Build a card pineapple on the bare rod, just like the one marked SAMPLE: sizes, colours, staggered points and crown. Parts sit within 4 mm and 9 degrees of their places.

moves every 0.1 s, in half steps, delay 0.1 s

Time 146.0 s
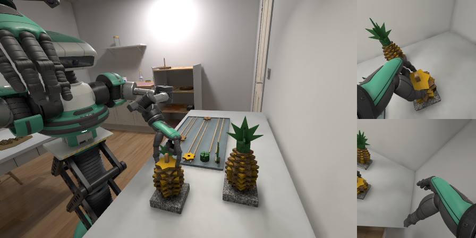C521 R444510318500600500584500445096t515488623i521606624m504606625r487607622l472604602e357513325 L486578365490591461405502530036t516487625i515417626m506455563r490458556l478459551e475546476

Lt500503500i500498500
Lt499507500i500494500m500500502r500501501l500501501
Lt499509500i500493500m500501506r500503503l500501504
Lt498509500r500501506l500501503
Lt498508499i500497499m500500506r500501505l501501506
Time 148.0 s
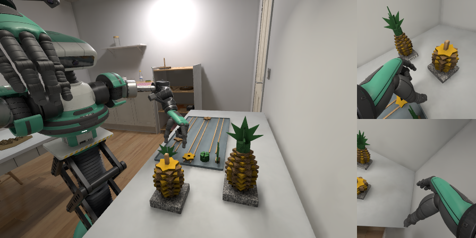C521 R444510318500600500584500445096t515488623i521606624m504606625r487607622l472604602e357513325 L491583408478592466419502559051t515498624i515408626m506456574r490460566l479461559e466544522

L505528611499524502500
L505528611499524502500
L507528612499524502500
L507528612500524500500
L508528610500526500500
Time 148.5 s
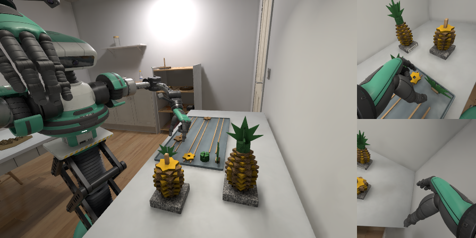C521 R444510318500600500584500445096t515488623i521606624m504606625r487607622l472604602e357513325 L492590436472591471433503574051t515498624i515408626m506456574r490460566l479461559e450538542

L506528609502526501500
L507528612502526501500
L506530609499524502500
L505532602499524502500e472496518
L505536584500522500500
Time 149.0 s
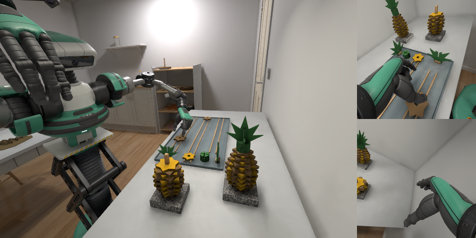C521 R444510318500600500584500445096t515488623i521606624m504606625r487607622l472604602e357513325 L494597463466591478450502586051t515498624i515408626m506456574r490460566l479461559e439533549

L505536555500518500500
L502534529500512500500
L499520511
hold
hold
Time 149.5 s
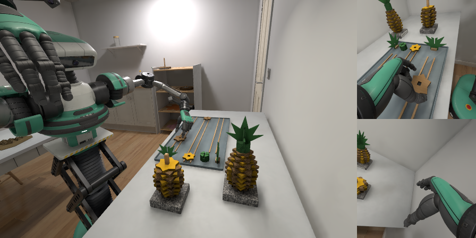C521 R444510318500600500584500445096t515488623i521606624m504606625r487607622l472604602e357513325 L494604471464591481458502591051t515498624i515408626m506456574r490460566l479461559e439534549

L501514498502500501500
L504528495502502501500
L504536495
L501530498t500497500i500502500
L498520499t500495500i500504500
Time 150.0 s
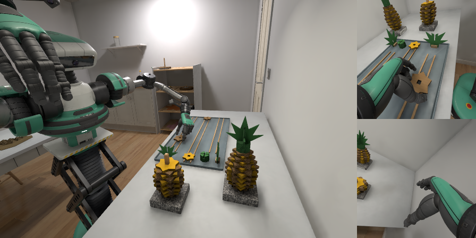C521 R444510318500600500584500445096t515488623i521606624m504606625r487607622l472604602e357513325 L495610471464591482458501591051t515498624i515408626m506456574r490460566l479461559e442536548

L500508500i500504500
L500502500t500495500i500504500
Lt500496500i500504500
Lt500496500i500504500
Lt500496500i500504500
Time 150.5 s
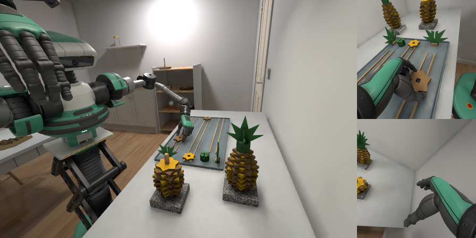C521 R444510318500600500584500445096t515488623i521606624m504606625r487607622l472604602e357513325 L495611471464591482458501591041t515491624i515415626m506456574r490460566l479461559e442536547

Lt500496500i500505500
Lt500496500
L500498500t500496500i500505500
L500494500t500501500i500501500
L500480496500498500500t500496500i500505500r500499499
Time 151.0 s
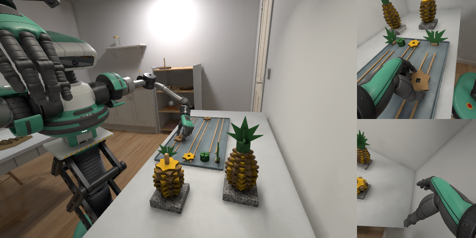C521 R444510318500600500584500445096t515488623i521606624m504606625r487607622l472604602e357513325 L494610471464591482458501591036t515489624i515419626m506456574r490460566l479461559e442536548

L499466488500494500500t501491499i501509499m500500497r500500497l500500498
L495462469500486500500t501488499i501511499l501500497
L491464449502478501500m500500497r500500497
L487462428502470501500t500487499i501512499m500500497r500500497l501499497
L488460417500464500500m500500497r500500497
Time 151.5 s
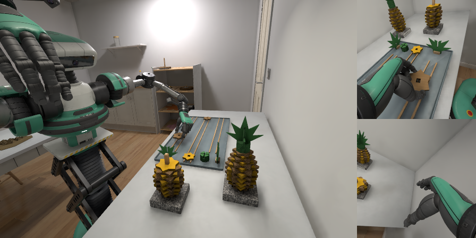C521 R444510318500600500584500445096t515488623i521606624m504606625r487607622l472604602e357513325 L493602461466592478446500584034t515488624i515420625m506456570r490460562l479461556e441534548

L486458412500460500500m500500497r500500497l500500498
L484458411500460500500m500500497r500499497l500500498
L485458409500460500500
L485458409500460500500m500500497r500499498l500499498
L487458410500460500500
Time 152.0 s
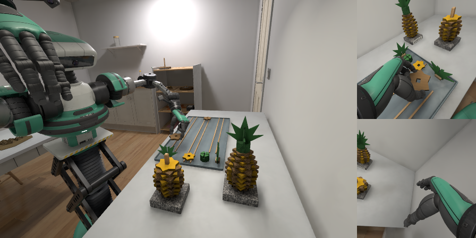C521 R444510318500600500584500445096t515488623i521606624m504606625r487607622l472604602e357513325 L490592439475592468421500562034t515487624i515420626m506456566r490459558l479460553e446536545

L487458410500460500500m500500497r500499498l500499498
L487458410501460498500
L487456410501458498500e573528419
L487456410501458498500m500499499r500499499l500499499
L487456410501460498500
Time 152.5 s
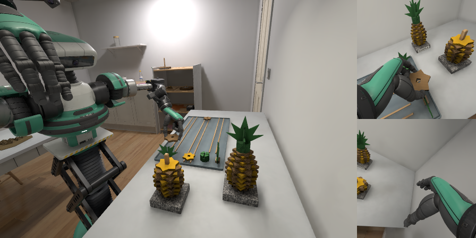C521 R444510318500600500584500445096t515488623i521606624m504606625r487607622l472604602e357513325 L488581416488592462405501531034t515487624i515420626m506456563r490458556l478459551e463543527

L485460409500460500500
L486458407500460500500
L486458407501460498500
L485458409501460498500e528490350
L486460412501462498500e513480358
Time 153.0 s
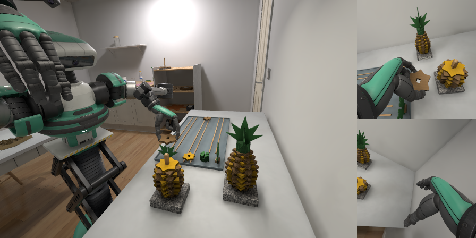C521 R444510318500600500584500445096t515488623i521606624m504606625r487607622l472604602e357513325 L485571393502591460400501497034t515487624i515420626m506455562r490458556l478458551e476546493

L487464419501466498500e501478370
L489472438501474498500e494482400
L492480456500480500500
L497488479
L499496493498496499500
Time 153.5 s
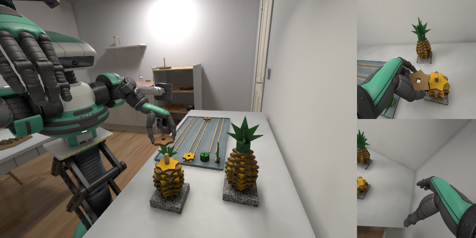C521 R444510318500600500584500445096t515488623i521606624m504606625r487607622l472604602e357513325 L483564378510592461403501476034t515487624i515420626m506455562r490458556l478458550e475542470

hold
hold
hold
L503500484
L507500466
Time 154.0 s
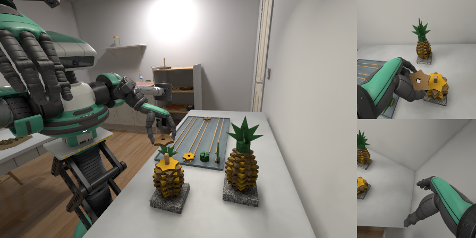C521 R444510318500600500584500445096t515488623i521606624m504606625r487607622l472604602e357513325 L483564377511591461403501476034t515487624i515420626m506455562r490458556l478458550e475542470

L511500448
L512502442
L511502448
L507502461
L504506482
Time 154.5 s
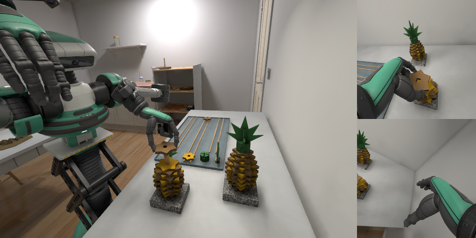C521 R444510318500600500584500445096t515488623i521606624m504606625r487607622l472604602e357513325 L486565365510592461403501476034t515487624i515420626m506455562r490458556l478458550e472541459

L501512494
L502520501
L500522500
L499530502e501510507
L499536502e501510507
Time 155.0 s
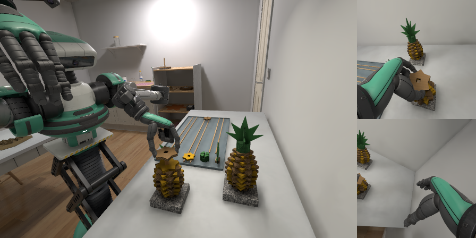C521 R444510318500600500584500445096t515488623i521606624m504606625r487607622l472604602e357513325 L486570364511591461403501476034t515487624i515420626m506455562r490458556l478458550e471544459

L500534500
L498528499t501491499i500509499r500499500
L498516499t500497500i500503500
L500508500t500501500i500499500r500501500
Lt500501500r500501500
